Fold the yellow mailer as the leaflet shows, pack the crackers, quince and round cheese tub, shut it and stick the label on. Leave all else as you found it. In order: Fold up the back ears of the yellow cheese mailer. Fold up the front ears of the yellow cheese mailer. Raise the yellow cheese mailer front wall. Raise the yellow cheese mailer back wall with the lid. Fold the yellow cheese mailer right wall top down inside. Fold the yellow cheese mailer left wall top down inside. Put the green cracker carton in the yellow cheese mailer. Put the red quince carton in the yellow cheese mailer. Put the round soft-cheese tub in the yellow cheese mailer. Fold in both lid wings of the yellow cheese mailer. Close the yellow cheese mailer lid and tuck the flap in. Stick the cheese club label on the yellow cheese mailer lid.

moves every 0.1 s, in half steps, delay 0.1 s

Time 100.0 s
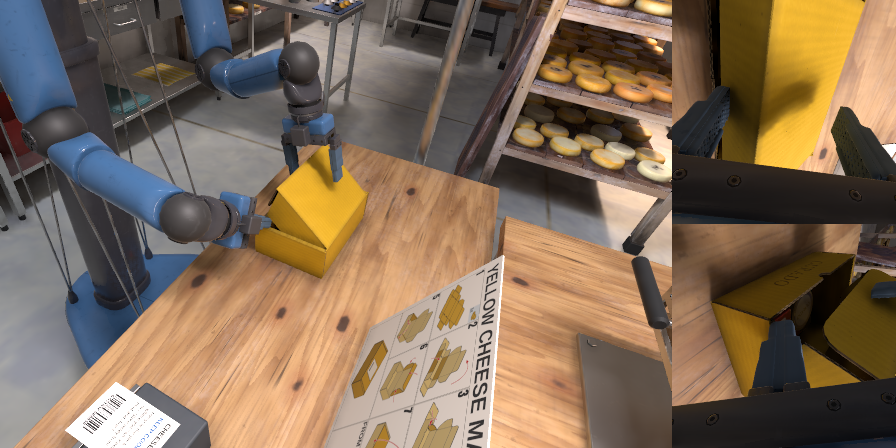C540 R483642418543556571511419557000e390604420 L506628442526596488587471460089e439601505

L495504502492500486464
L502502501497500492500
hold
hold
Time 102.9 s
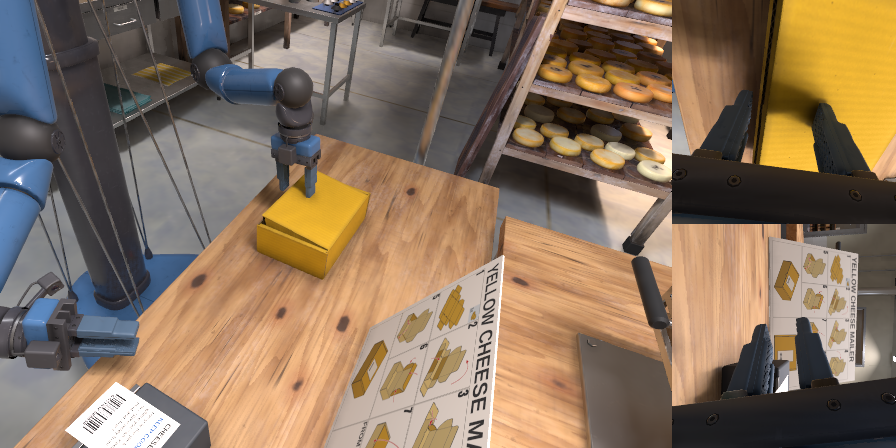C540 R442642337600509503509401509024e383603408 L497642446504600498591496458056e441600504

R453504427511532487500 L500516500503500508500
R459506433509530488500 L500514500
R477510448507522492500 L500492500
R494512466506514496500 L506470500500500500460
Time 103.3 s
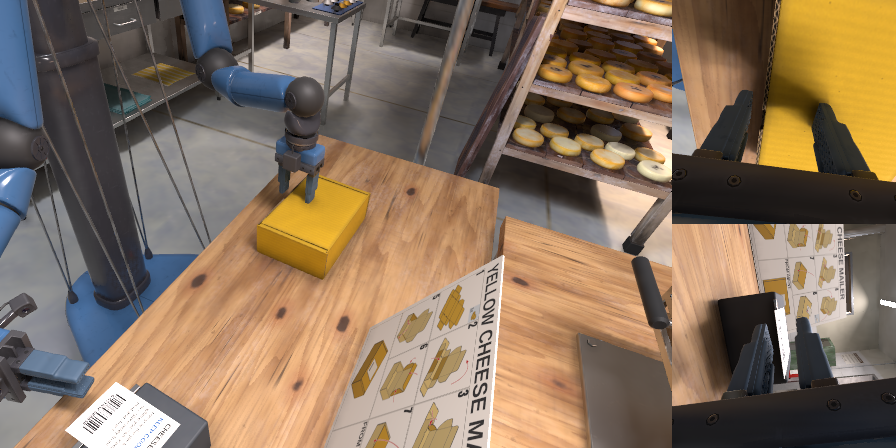C540 R433643323599501483501400502024e381602401 L497644447500600500591500458056e442599503

R502508484 L544468502500500500460
R501504496500502500500 L584480504500500500460
L598488507
L593490508
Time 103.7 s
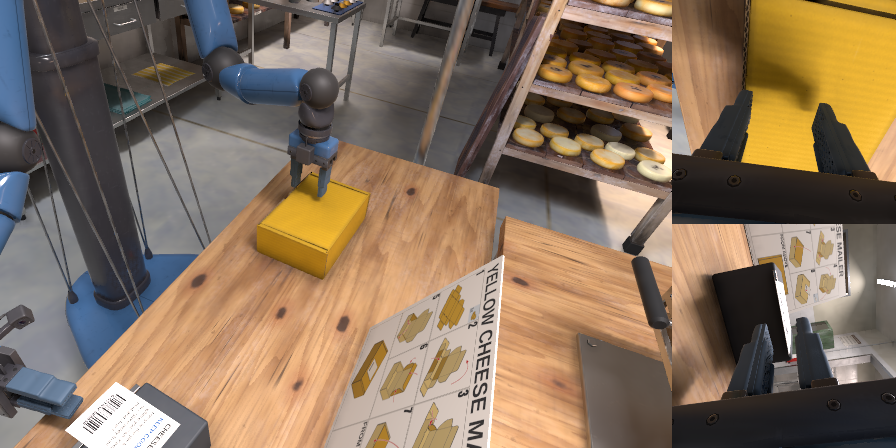C540 R433644320598500479500400500024e381601400 L511638448499600500591501458045e452595499

L575490505501500498460
L554492503501500498470
L529496502
hold
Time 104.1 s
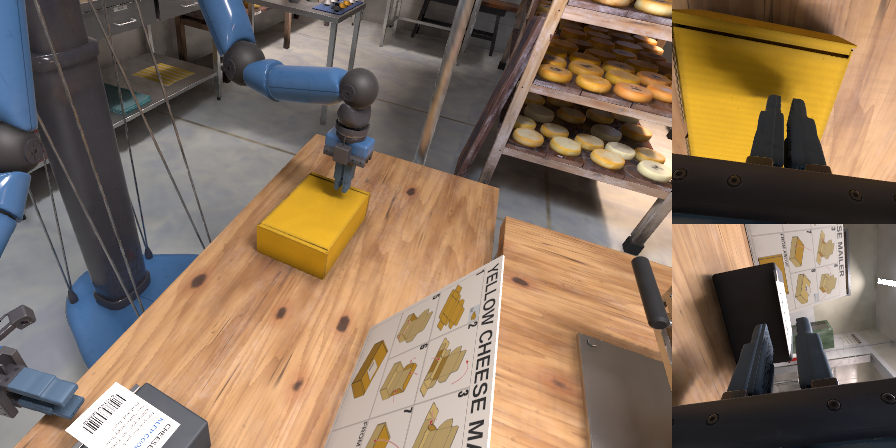C540 R433645320598500479500400500024e381601400 L524637449500600500591500458000e461590496

hold
hold
hold
hold
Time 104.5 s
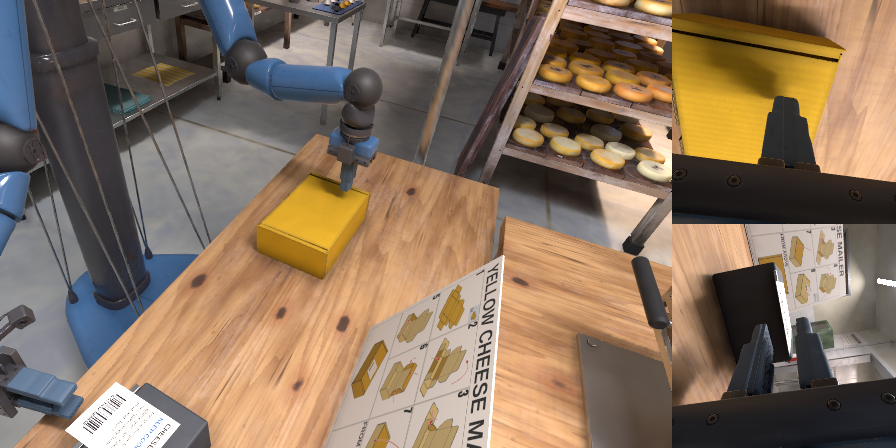C540 R433644320598500479500400500024e381601400 L524637449500600500591500458000e461590496

R521498495
R540498491 L500498500
R542500490
R535502492
